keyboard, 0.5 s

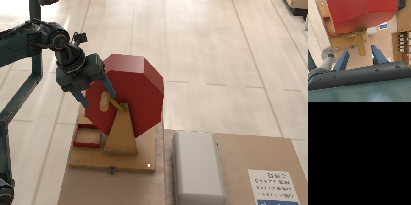R -83 688 1112, 44 86 27, 89 -46 0, 66. Camera 924, 5 53 85, 100 -9 0

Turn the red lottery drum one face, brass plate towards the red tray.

> a29 r43 s24 j6
